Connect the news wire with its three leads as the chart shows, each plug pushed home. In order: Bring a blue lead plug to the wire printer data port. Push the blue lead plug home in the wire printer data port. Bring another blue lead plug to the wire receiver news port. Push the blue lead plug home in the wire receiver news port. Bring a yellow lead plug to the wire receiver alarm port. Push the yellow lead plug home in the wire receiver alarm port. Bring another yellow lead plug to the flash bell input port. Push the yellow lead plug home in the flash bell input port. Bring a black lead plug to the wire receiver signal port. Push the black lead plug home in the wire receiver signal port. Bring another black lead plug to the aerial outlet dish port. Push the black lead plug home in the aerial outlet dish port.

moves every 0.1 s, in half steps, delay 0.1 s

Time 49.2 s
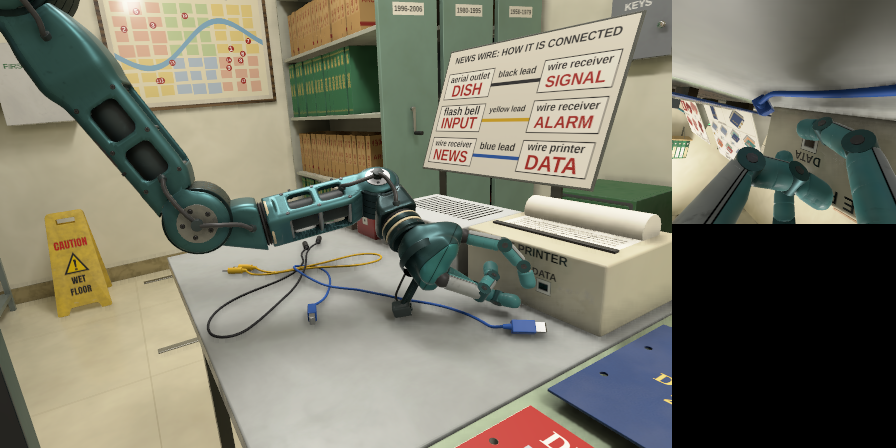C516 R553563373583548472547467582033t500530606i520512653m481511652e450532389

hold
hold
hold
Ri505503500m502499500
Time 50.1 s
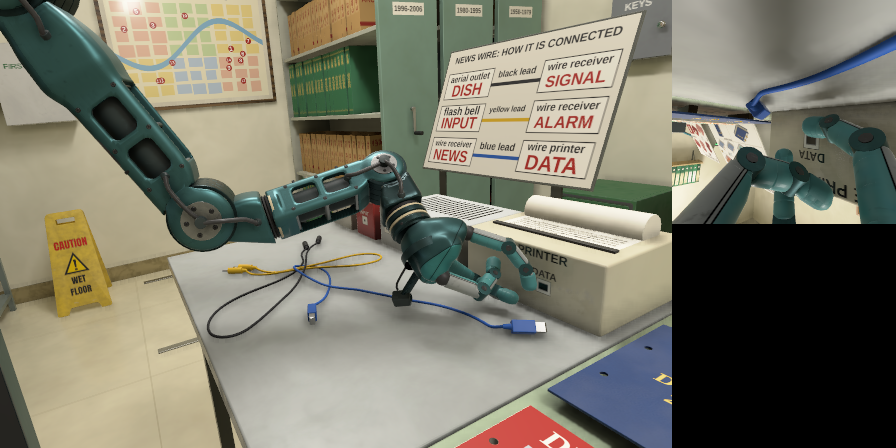C516 R553563374581551473550462578036t500530606i525515653m483510653e451531389

hold
hold
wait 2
R497490494511506503500
R497482489523512505500
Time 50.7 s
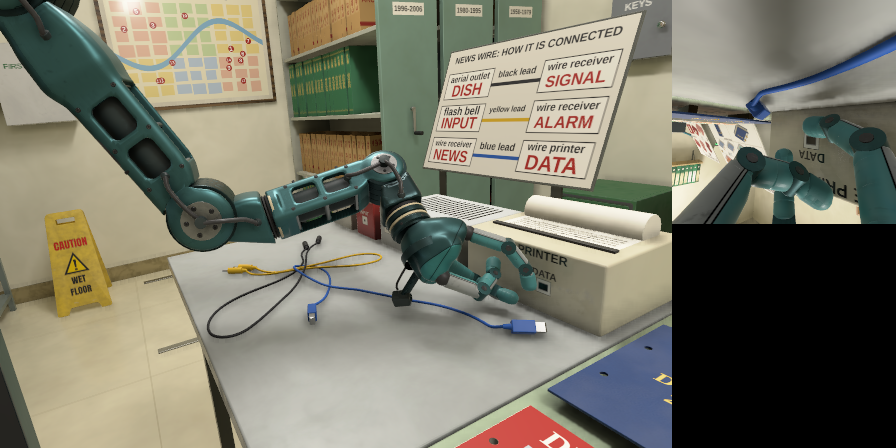C516 R553563374581552473550462578036t500530606i525515653m483510653e451531389

R498486482536520506500
R495498476544526509500
R494504475548530510500
R494504475547530512500
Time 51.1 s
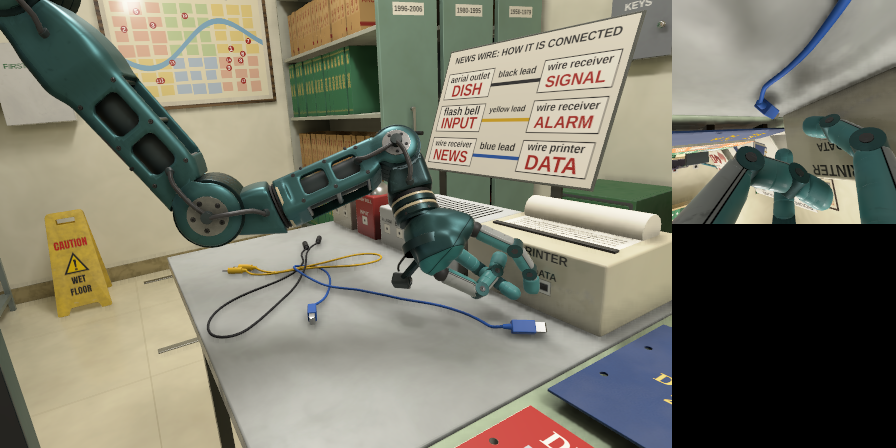C516 R552561369573564477565445552036t500530606i525515653m483510653e457528385

R492506473547530512500
R494506475546528510500
R497504483530518506500
hold
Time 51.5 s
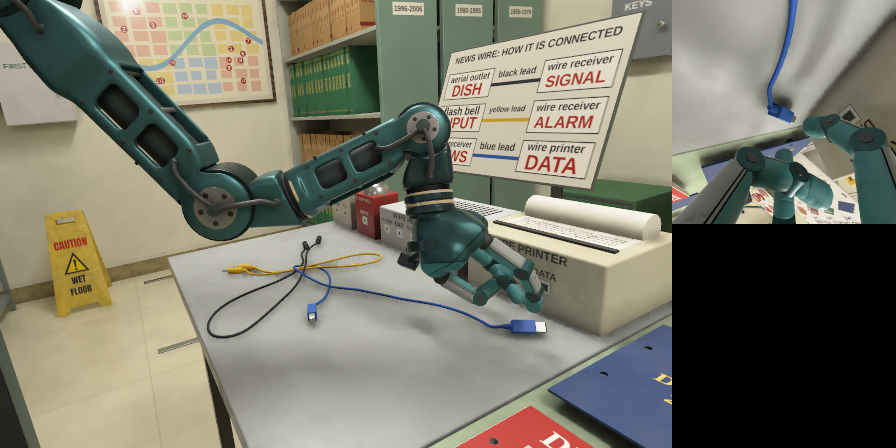C516 R550563365565574484576439522036t500530606i525515653m483510653e462525379

hold
hold
R496514504494502500500
R493530507489504500500
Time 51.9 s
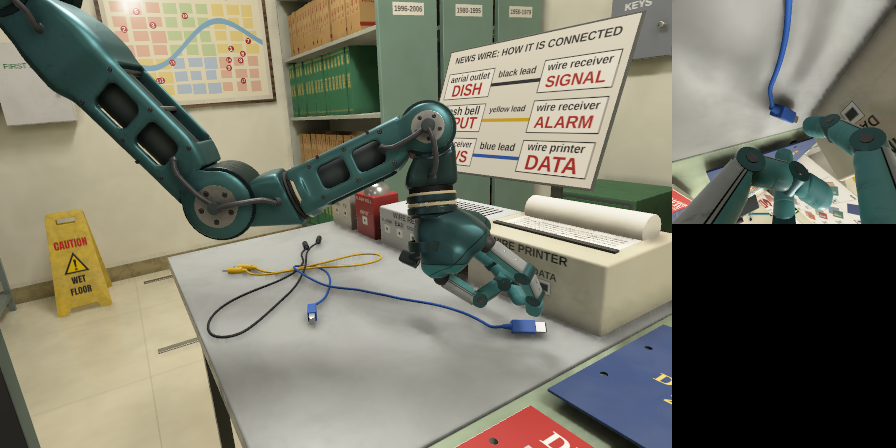C516 R550563365565575484576439522036t500530606i525515653m483510653e462525379

R493538507490504502500
R499530504
R500518500
hold
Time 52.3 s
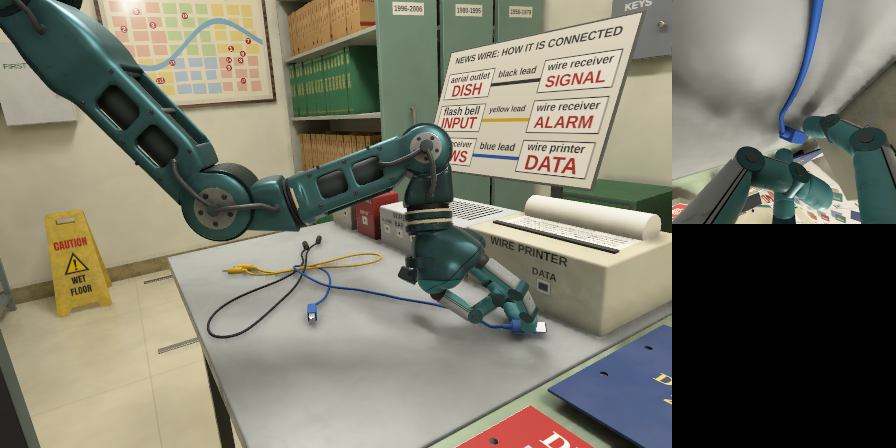C516 R549569366564574479577440523036t500530606i525515653m483510653e461526381

hold
hold
Ri492495500m507496500
Rm509495499
Ri492495500m509495498
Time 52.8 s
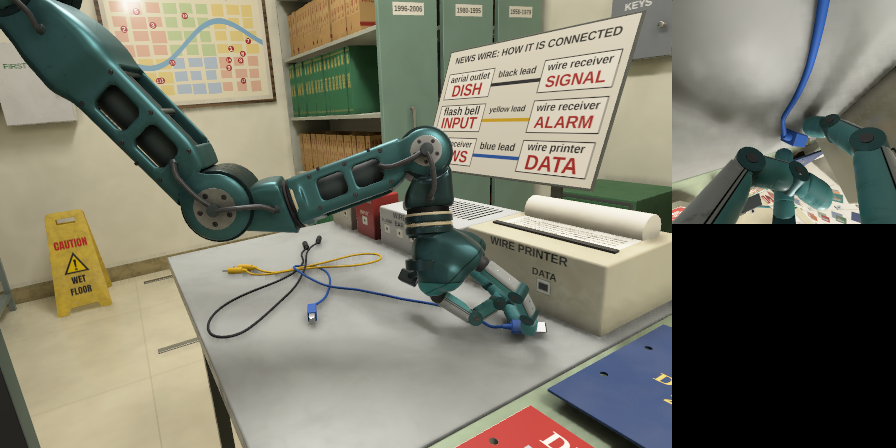C516 R549570366564574479577440523032t500530606i522513653m485508653e461526381

Ri492495500m509495497
Ri493496500m509495496
Ri492495499m511493494
Ri489494497m512493493
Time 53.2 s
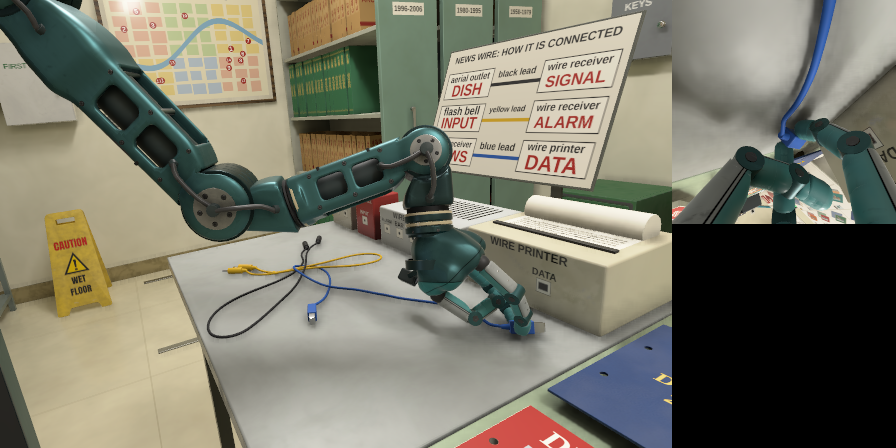C516 R549569366564574479577440523023t500530606i518510655m492504652e461526381

R500502500i487492494m513493492
Ri485492493m513492492
Rm514492490
hold
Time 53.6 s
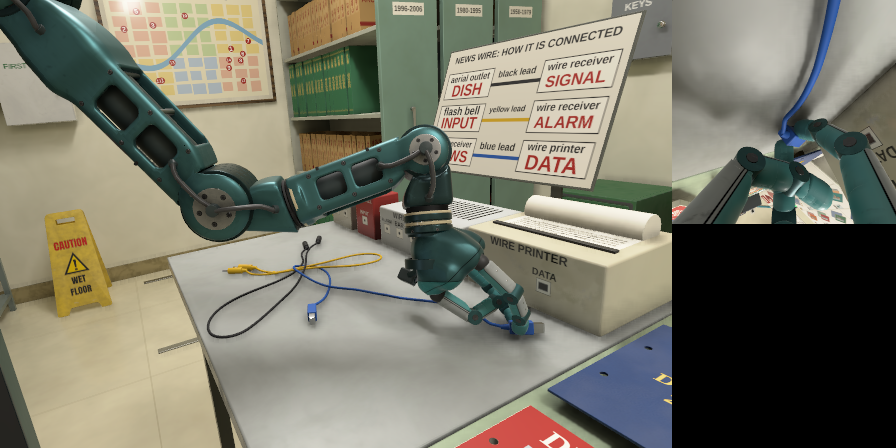C516 R549569366564574479577440523021t500530606i517510655m494504651e461526381

Rt500500499
R500500500
R503482500497498500500
R506464500490496502500
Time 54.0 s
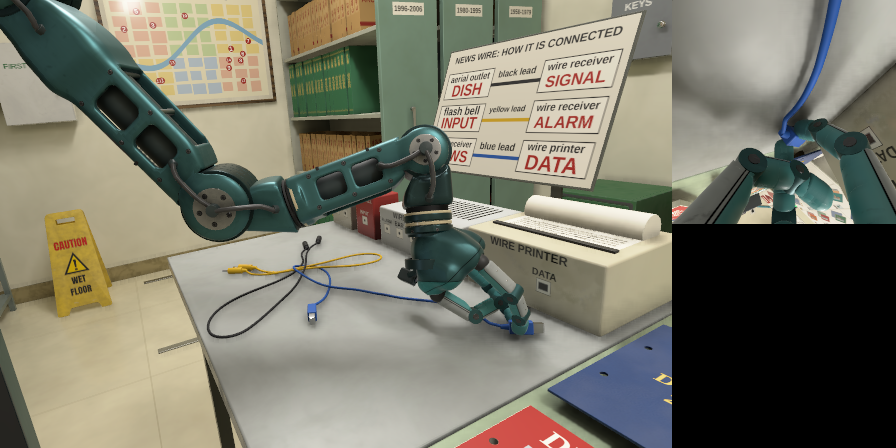C516 R549569366564574479577440523021t500530606i517510655m494503651e461526381

R507464501473488499500
R504482504458478498500
R504494504449472498500
R504494504446472498500
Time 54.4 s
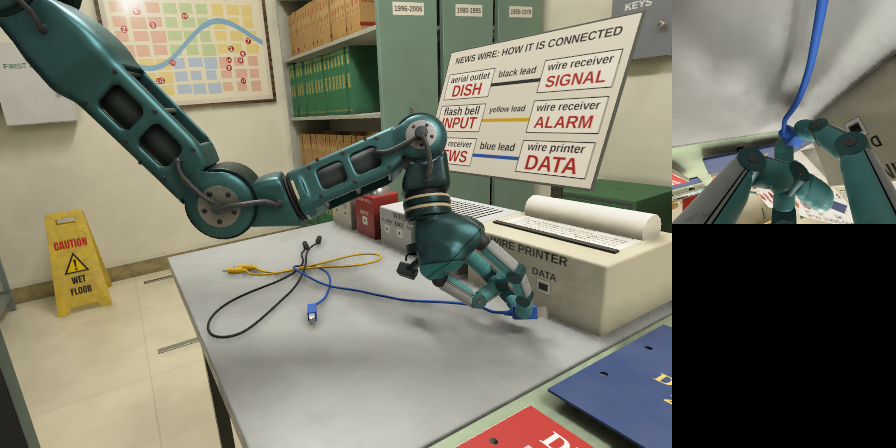C516 R550564366566570472574445539021t500530605i517510655m494503651e460526384

R506496503446474498500
R506498503448474497500
R506496503448474497500
R504496501449474498500
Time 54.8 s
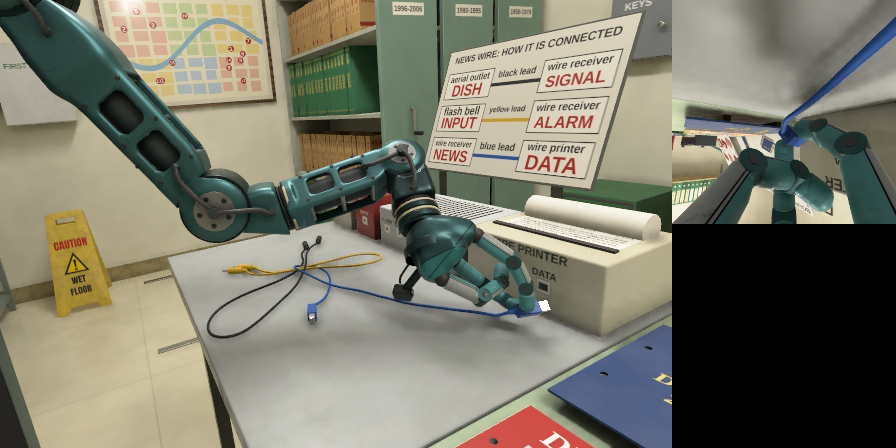C516 R552562366574555461561469573021t500530605i517510655m494503651e454529389

R504496501448474500500
R507496501446472498500
R507498501448472497500
R506496500448472497500
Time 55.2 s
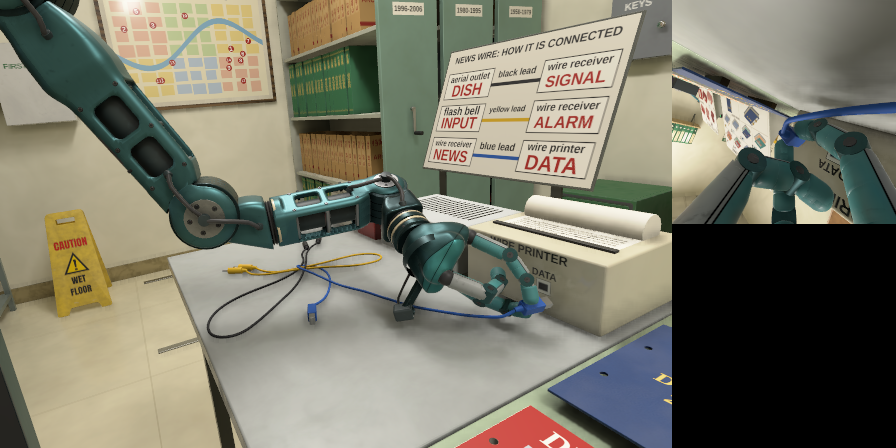C516 R553561366581542459547495588021t500530605i518510655m494503651e451531390

R504496501448474497500
R504496501452474498500
R503500500469484498500
R501500499487494499500
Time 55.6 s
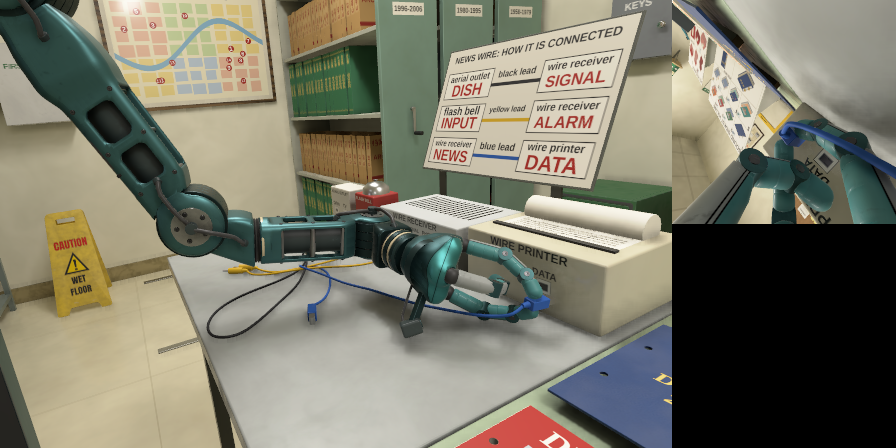C516 R555560366590525464528531591021t500530606i518510655m494503651e446533389

hold
hold
hold
hold
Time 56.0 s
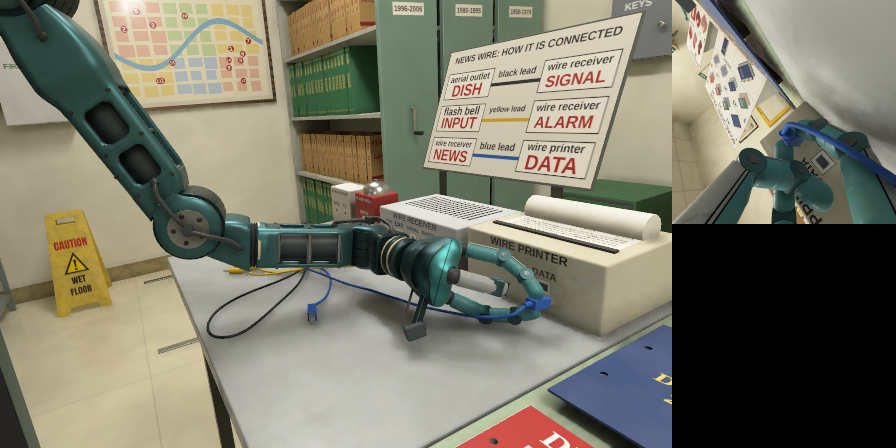C516 R555560366590524464528533590021t500530605i518510655m494503651e446533389

hold
R500498497
hold
hold
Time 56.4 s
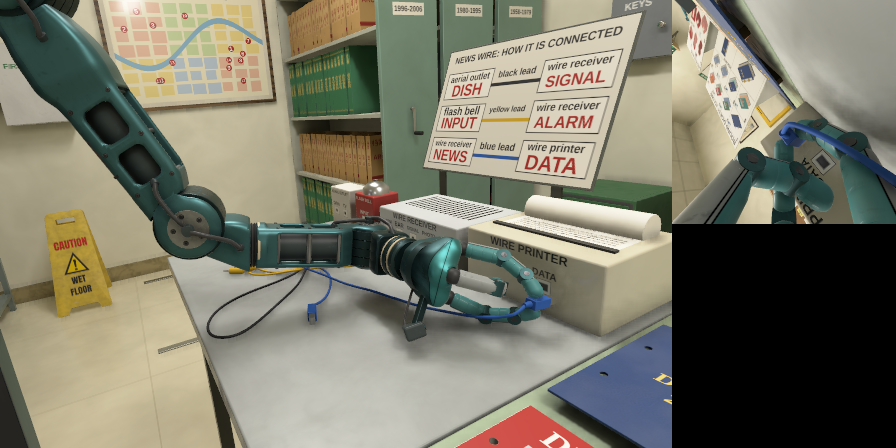C516 R555560366590524464528533590021t500530605i518510655m494503651e446533388

hold
hold
hold
hold
hold
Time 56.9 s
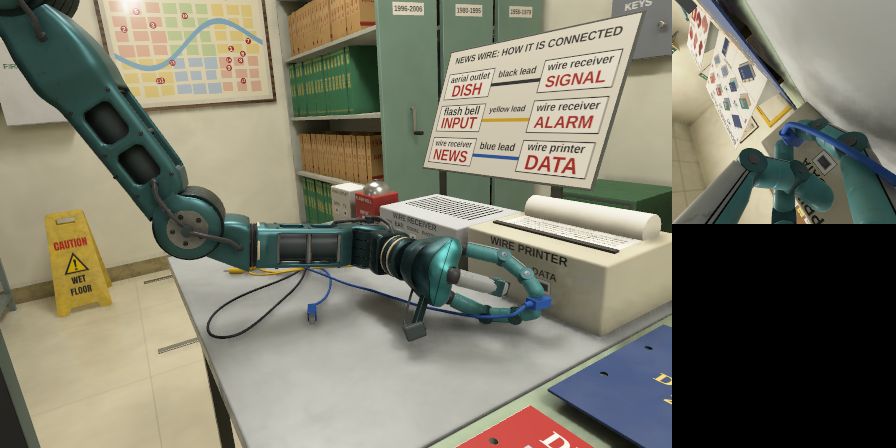C516 R555560366590524464528533590021t500530605i518510655m494503651e446533388

hold
hold
hold
hold
hold
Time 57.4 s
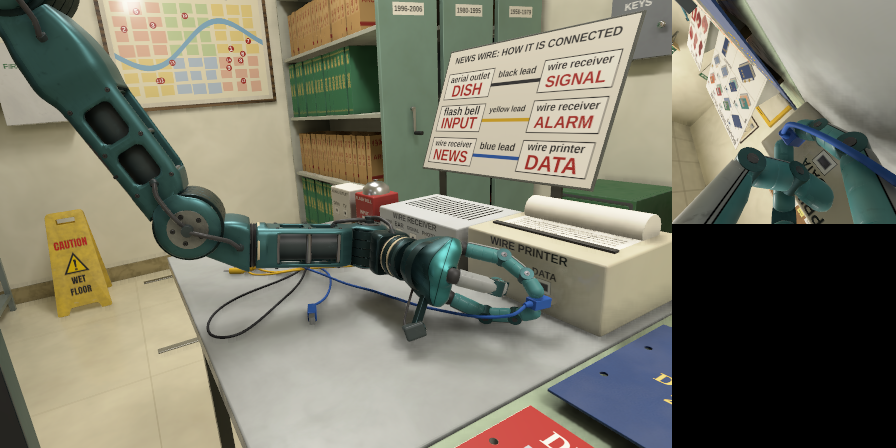C516 R555560366590524464528533590021t500530606i518510655m494503651e446533388

hold
hold
hold
hold
hold
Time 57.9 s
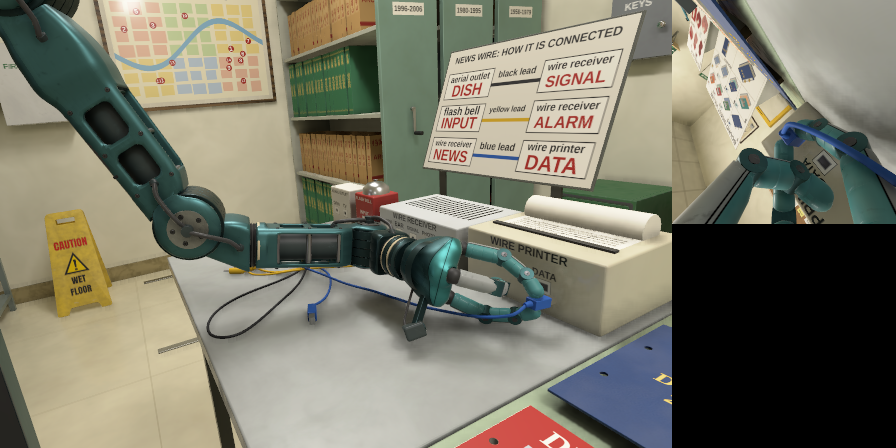C516 R555560366590524464528533590021t500530605i518510655m494503651e446533388

hold
hold
hold
hold
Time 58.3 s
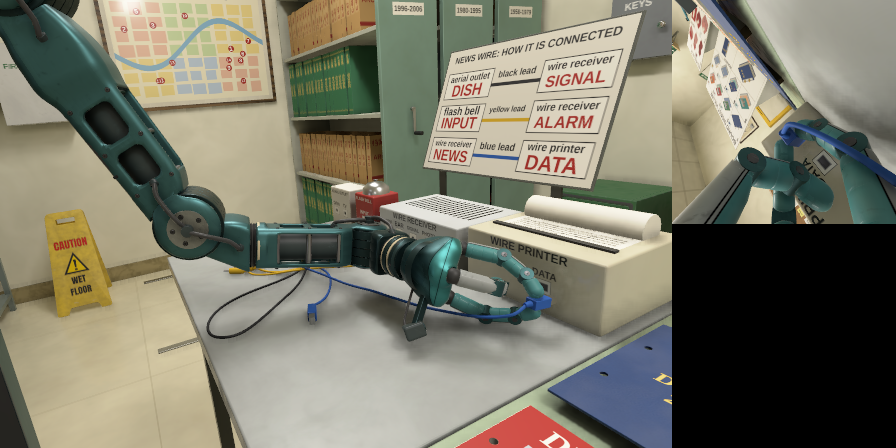C516 R555560366590524464528533590021t500530605i518510655m494503651e446533388

hold
hold
hold
hold
